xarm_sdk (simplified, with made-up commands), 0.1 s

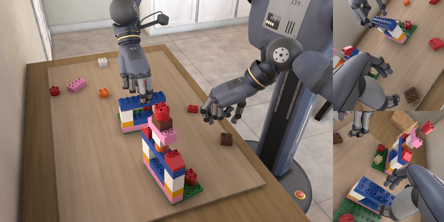R 571 -83 128, 1 0 -100, 31 95 1, 38, tips 15 20 124, 23 73 125, 6 73 125, -10 40 62, -22 39 57. L 440 98 102, -1 0 -100, -77 64 1, 44, tips 15 -17 124, 23 -76 125, 6 -76 125, -10 -40 66, -21 -39 59. Base. Camera 902 474 576, -47 -63 -62, -81 59 1
right.set_servo_cartesian([570.9, -82.8, 128.3, 179.6, 0.3, 161.8])
right.set_gripper_position(337)
right.move_thumb(15.0, 19.9, 124.3)
right.move_index(23.3, 72.8, 125.3)
right.move_middle(6.2, 73.2, 124.8)
right.move_ring(-10.0, 40.2, 62.4)
right.move_little(-21.5, 39.5, 57.1)
left.set_servo_cartesian([440.0, 98.2, 102.5, 179.6, -0.1, -130.0])
left.set_gripper_position(389)
left.move_thumb(14.9, -17.3, 124.2)
left.move_index(23.5, -76.2, 125.1)
left.move_middle(6.2, -76.2, 124.8)
left.move_ring(-9.7, -40.1, 65.8)
left.move_little(-21.0, -38.5, 59.1)
base.move(0.0, 0.0, 0.0)

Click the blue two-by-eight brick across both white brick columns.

right.set_servo_cartesian([571.7, -83.4, 140.2, 179.9, -0.3, 162.3])
right.move_thumb(15.4, 20.3, 124.4)
right.move_index(23.3, 73.6, 125.3)
right.move_middle(6.2, 73.0, 124.8)
right.move_ring(-10.0, 40.2, 63.6)
right.move_little(-21.5, 39.5, 59.1)
left.set_servo_cartesian([440.0, 98.3, 102.2, 179.6, -0.1, -130.0])
left.set_gripper_position(387)
left.move_thumb(14.8, -17.6, 124.1)
left.move_index(23.4, -77.0, 125.1)
left.move_middle(6.2, -76.3, 124.8)
left.move_ring(-9.8, -40.1, 65.9)
left.move_little(-20.7, -38.6, 59.1)
